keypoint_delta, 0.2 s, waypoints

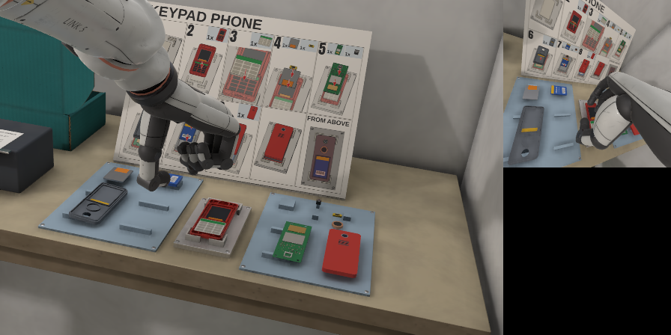R -67 417 822, -4 99 10, 68 -5 73, 21, tips 24 37 155, 24 97 157, 9 62 105, -14 57 94, -31 55 84. Base. Camera 486, 4 42 91, 100 -10 0

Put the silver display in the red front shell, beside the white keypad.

R477501515500499518503499500t500501500i500500500m500500500r500500500l500500500 B500500500
